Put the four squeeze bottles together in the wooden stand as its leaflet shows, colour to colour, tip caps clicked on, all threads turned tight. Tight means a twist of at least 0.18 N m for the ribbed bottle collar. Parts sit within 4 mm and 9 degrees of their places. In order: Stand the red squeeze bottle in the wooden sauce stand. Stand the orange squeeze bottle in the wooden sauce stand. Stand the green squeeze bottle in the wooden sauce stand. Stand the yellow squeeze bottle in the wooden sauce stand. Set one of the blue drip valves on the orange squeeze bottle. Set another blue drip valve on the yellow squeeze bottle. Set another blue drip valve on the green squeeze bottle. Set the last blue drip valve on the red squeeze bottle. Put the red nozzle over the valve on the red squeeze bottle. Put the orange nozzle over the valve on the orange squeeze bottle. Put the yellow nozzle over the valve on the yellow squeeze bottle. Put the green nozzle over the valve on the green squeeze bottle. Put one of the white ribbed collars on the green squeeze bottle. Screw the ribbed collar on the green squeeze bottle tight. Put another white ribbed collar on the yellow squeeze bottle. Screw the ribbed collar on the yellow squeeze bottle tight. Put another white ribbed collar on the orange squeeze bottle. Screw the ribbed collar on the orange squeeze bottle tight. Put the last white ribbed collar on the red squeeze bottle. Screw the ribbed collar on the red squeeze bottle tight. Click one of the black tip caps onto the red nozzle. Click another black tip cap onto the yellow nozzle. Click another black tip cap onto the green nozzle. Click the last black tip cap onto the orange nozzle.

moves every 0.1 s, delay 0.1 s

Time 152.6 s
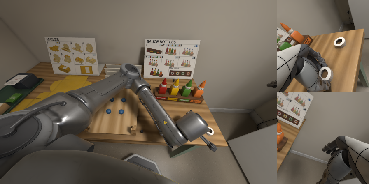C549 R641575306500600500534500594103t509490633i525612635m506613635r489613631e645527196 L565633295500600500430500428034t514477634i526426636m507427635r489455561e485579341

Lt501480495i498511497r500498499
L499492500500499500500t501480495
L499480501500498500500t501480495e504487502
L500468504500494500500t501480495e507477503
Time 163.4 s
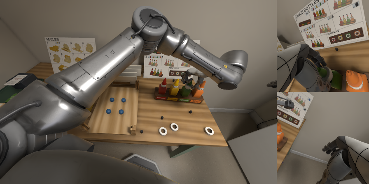C549 R641576306500600500534500594103t509490633i525612635m506613635r489613631e645527196 L577604351500600500552500414044t514480634i525420636m507419636r489457571e504528330

hold
L499499499500502500500t501496500i500504500m500504500
L499499499500503500500t501495500i500506500m500506500
Lt501495500i500506500m500506500
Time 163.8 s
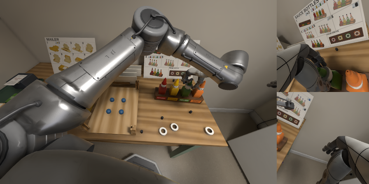C549 R641576306500600500534500594103t509490633i525612635m506613635r489613631e645527196 L577604351500600500550500413038t514477634i525423636m507422636r489457571e503528330

L498499499500501500500t500501500i500506500m500506500
L498499499500501500500t500495499i500503499m500503499
L498499499500504500500t501486497i499505498m500505497r500499497
L499499499500516499500t502477495i499507498m499507497r500500497
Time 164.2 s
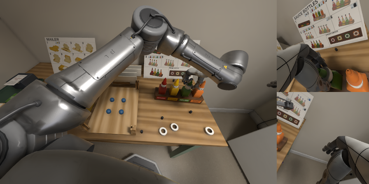C549 R641576306500600500534500594103t509490633i525612635m506613635r489613631e645527196 L577604351500600500545500411035t514476634i525425635m507424635r489456569e503528331

L499499500500530499500t502478495i499509498m499509497r500500497e479491512
L497499500500542500500t502479495i499511498m500510497r500500497
L497499500500550500500t502480495r500500497
L498499500500555499500t501480495r500500497e454499524
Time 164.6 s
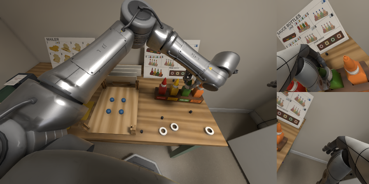C549 R641575306500600500534500594103t509490633i525612635m506613635r489613631e645527196 L577604351499600500494500400034t514475634i526426636m507424635r489456566e490524338

L498499500499555499500t502479495r500499497
L497499499499555499500t502479495r500499497e456505519
L498500500499555499500t502479495r500499497
L498499500499555499500t502479495m499510497e470502510
